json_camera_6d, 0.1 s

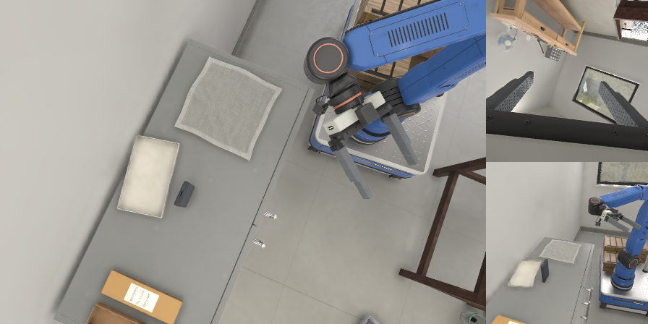R 308 29 710, 51 86 5, 82 -50 29, 128. Camera 980, 1 -16 -99
{"arm": {"position": [0.308, 0.029, 0.710], "rotation": [-0.272, 0.104, 0.957, 0.817, -0.500, 0.287], "gripper": 0.128}}

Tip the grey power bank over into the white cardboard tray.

{"arm": {"position": [0.301, 0.029, 0.712], "rotation": [-0.320, 0.107, 0.941, 0.810, -0.484, 0.331], "gripper": 0.088}}
